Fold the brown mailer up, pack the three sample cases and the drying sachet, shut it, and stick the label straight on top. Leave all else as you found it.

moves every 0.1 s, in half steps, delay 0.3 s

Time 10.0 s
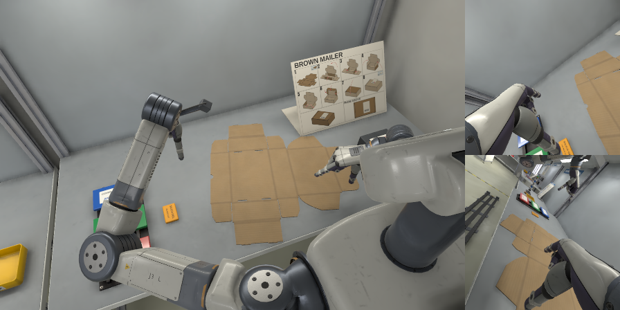C547 R577695399474597502404474507072t515488623i515605624m506543575r490540566l479539559e674691361 L455652403500600500533500406072t515512623i515394624m506457575r490460566l479462560e433649317

L511514530504504501500
L521530561511508502500
L527540580515508503500
L529542588517510502500
L529542590517510502500
R500500500 L530542592517510504500
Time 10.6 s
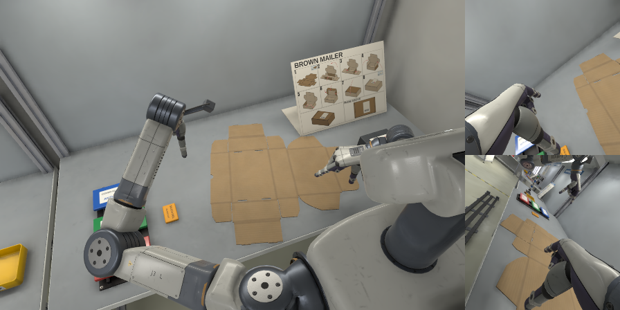C547 R577695399474597503404474507072t515488623i515605624m506543575r490540566l479539559e675691361 L458655410500600504530503405072t515512623i515394624m506457575r490460566l479462560e434651321

R500500500498500500500 L531542589517510504500
L529542590517510504500
R500500500 L529542590517510502500
L529542590517512502500e538520540
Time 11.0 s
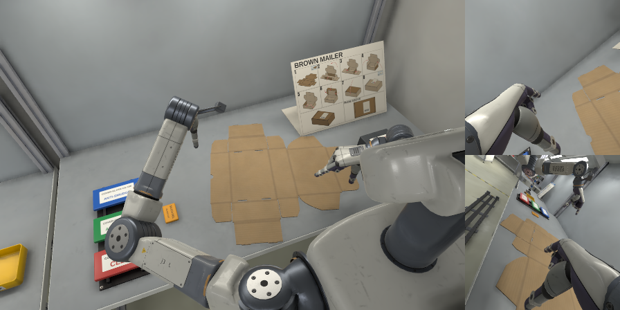C547 R577695399474597503404474507072t515488623i515605624m506543575r490540566l479539559e675691361 L464664430499599515523515404072t515512623i515394624m506457575r490460566l479462560e441658330

L529542590517512504500e541516542
L530544592519510504500e546518545
L530544592519510502500
L530544592517510502500
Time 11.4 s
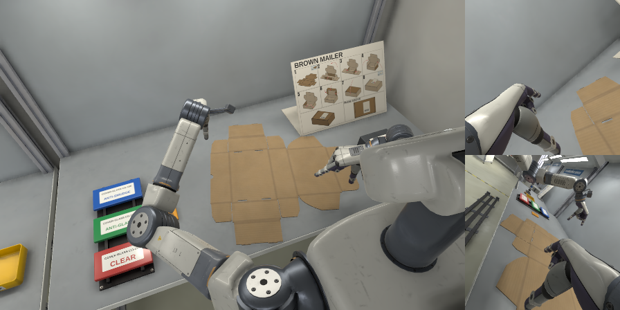C547 R577695399474597502404474507072t515488623i515605624m506543575r490540566l479539559e674691361 L471673449499596527514527405072t515512623i515394624m506457575r490460566l479462560e449663340

L529542590517510504500
L529540590517510504500
L525538580517508502500
L522530567515508503500
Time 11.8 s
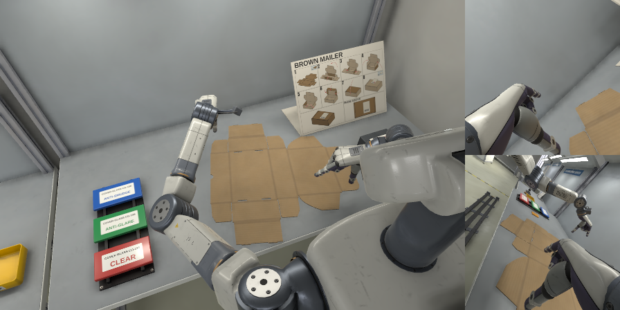C547 R577695399474597502404474507072t515488623i515605624m506543575r490540566l479539559e674691361 L478683470500592539506539408072t515512623i515394624m506457575r490460566l479462560e460666350

L511518538
L501504514
hold
hold
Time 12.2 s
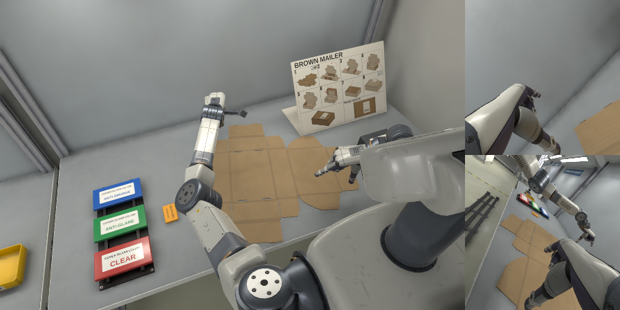C547 R577695399474597502404474507072t515488623i515605624m506543575r490540566l479539559e674691361 L484691487501587549499549413072t515512623i515394624m506457575r490460566l479462560e475664360

R502532501 L500532502
R503564503 L500564502
R503574503 L502574501
R503566503501500498500 L503566503502498500500
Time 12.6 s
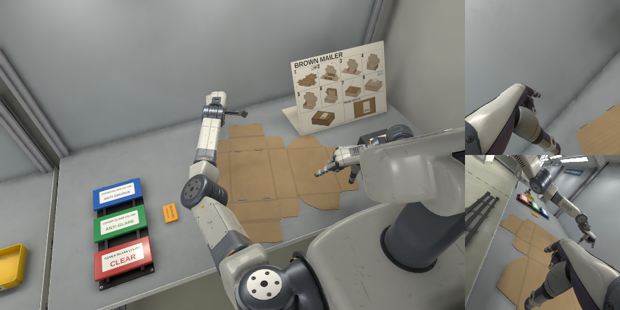C547 R577695399474597502404474507072t515488623i515605624m506543575r490540566l479539559e674691361 L484691489501587550498550413072t515512623i515394624m506457575r490460566l479462560e477664362

R502548501 L500550502
R502532500 L500532500
R500516500 L498516500
hold
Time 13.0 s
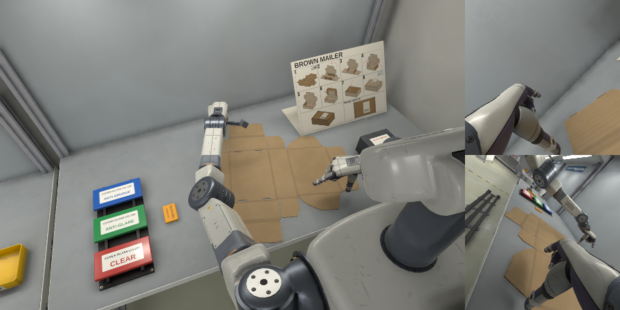C547 R577709400474597502404474507072t515488623i515606624m506543575r490540566l479539559e675695354 L484705489501587550499550413072t515512623i515394624m506457575r490460566l479462560e482668363

R500500500
hold
hold
R500504500 L502504500
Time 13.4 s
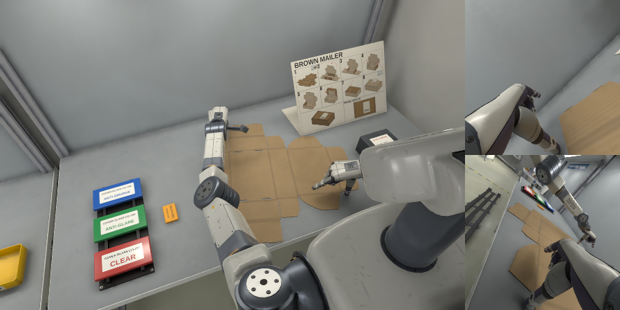C547 R578713400475597502404475507072t515488623i515606624m506543575r490540566l479539559e675695352 L484710489500586550499550414072t515512623i515394624m506457575r490460566l479462560e485668363

R500506500 L502508500
R500506500
hold
hold
R495504505 L501508496
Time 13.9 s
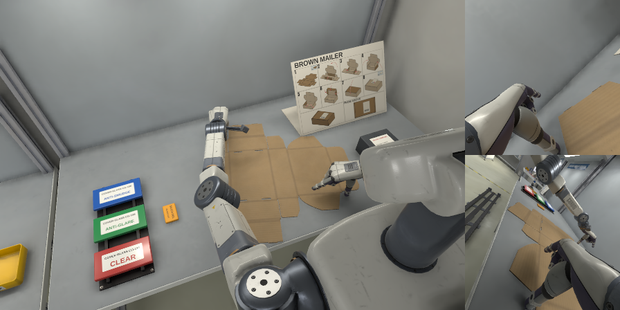C547 R578714400475597502404475507072t515488623i515606624m506543575r490540566l479539559e675696352 L484710489500586550499550414071t515512623i515394624m506457575r490460566l479462560e485668363

R491506506 L503510487t501501500
R490506502 L502510481e468520477
R489504496 L499510478500500498500t503505499
R489504488t499504501 L494508473t503507498
R492504483499496502500t499506502 L489508472t502508498
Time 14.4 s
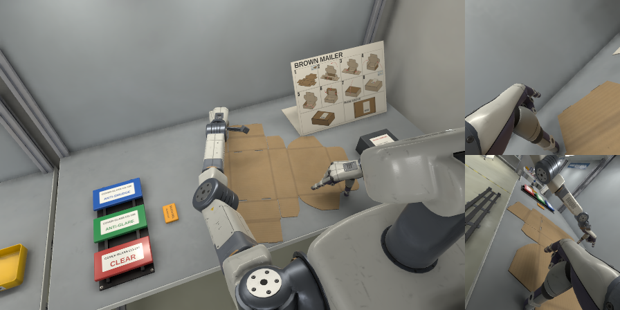C547 R577714400475597502403475507074t517485622i515606624m506543575r490540566l479539559e674696353 L485710488500586550499550414068t513508624i515394624m506457575r490460566l479462560e483670362

R495502487t502508503 L489508480t501510497
Rt504509503e496508491 Lt500511497
Rt505508503 Lt499511496
R498504499 Lt499511496
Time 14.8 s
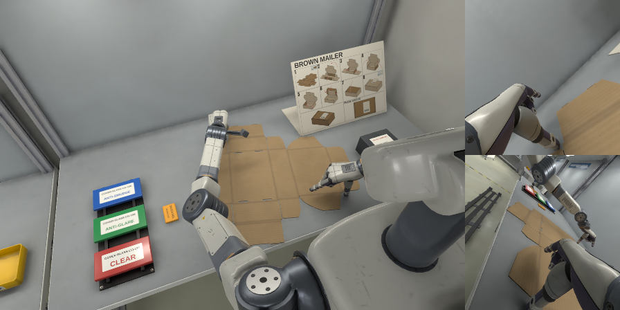C547 R576714398476597502403476506077t511483621i515606624m506543575r490540566l479539559e674696353 L484710483501586550499550414066t516507625i515394624m506457575r490460566l479462560e476674356

R496504499t506508503 L495510495t499511496
R495504505500502502500 L482512476494504501500t499511496
R493504514500506502500t506508503 L469514456488506501500
R492504518499506502500 L460516446486508501500t498509496
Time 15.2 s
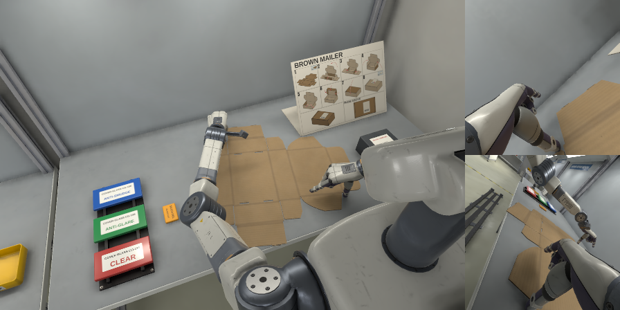C547 R575714398476597502403476505074t512486622i515606624m506543575r490540566l479539559e673697352 L484710482501586551499551414069t517510623i515394624m506457575r490460566l479462560e475675356

R492504520499506504500 L460516446486510501500
R492504520501506504500t499509503 L461516448488510501500
R492504520500506502500t496509503 L461514448488508501500t499504498
R493504522500506502500t494509503 L460514446486508501500t498503499
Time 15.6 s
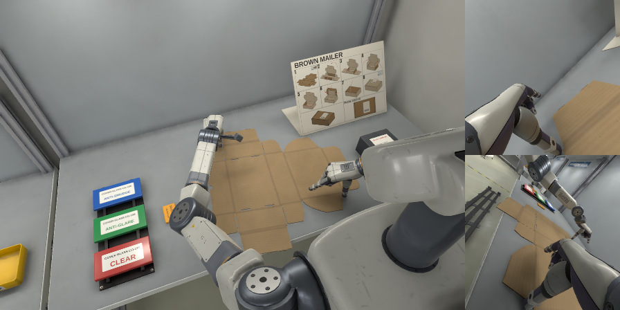C547 R575714400476597502403476508073t519486623i515606624m506543575r490540566l479539559e672697353 L479711475502589545496545411075t517515622i515394624m506457575r490460566l479462560e467675350

R493504524500506502500t493508502 L462514445486510501500t498502499
R492504529500506502500t492507502 L466512442488510501500t497503499
R490504535500508502500t492505501 L472512441492510500500t497503499
R489504542500510502500t491504501 L475510438494510501500
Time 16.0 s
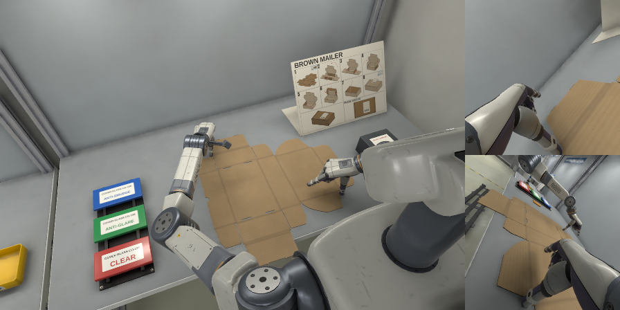C547 R574714403476597503404476512071t522488623i515606624m506543575r490540566l479539559e670698355 L472712465504593538491538408075t517516621i515394624m506457575r490460566l479462560e457674343

R489506542503510503500t491504500 L477512438494512501500t498504498e460496446
R488506544503510503500t492503500 L479512437496512501500t499506498e462494445
R488504544500510502500 L479512435496510499500
R488504546500510502500 L481512437496510499500
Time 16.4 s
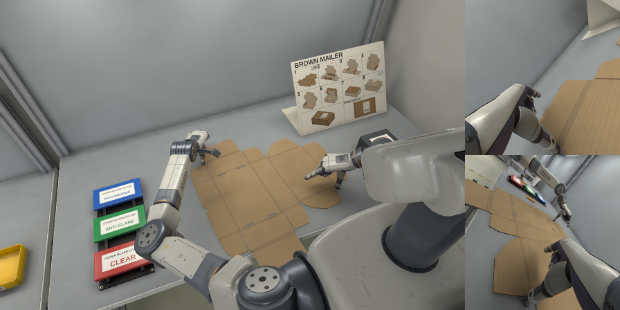C547 R573714411476597504405476519069t518490624i515606624m506543575r490540566l479539559e667699358 L465713451505595530483531406071t514511623i515394624m506457575r490460566l479462560e449673333

R490504545502510501500t496503500 L481512437496512501500t501506498
R488506546502510501500 L485512438496512501500
R487506550500510502500 L491512436496512501500
R488506554500510502500t496504501 L503510436498512499500t502506498
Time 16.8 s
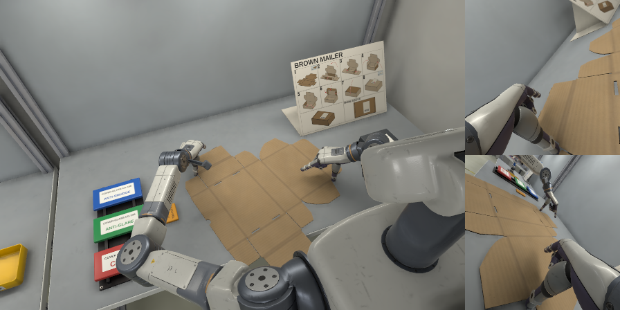C547 R571714419476597506407475526071t514489623i515606624m506543575r490540566l479539559e663700362 L461713438507596527476528407071t513511623i515394624m506457575r490460566l479462560e442672322

R489506556502508501500 L513510435500512498500
R489506556502508501500 L518510436500512498500t504505498
R487504559502510501500 L518510436500512498500
R487504559502510501500t497506501 L518510438500512498500t505504499
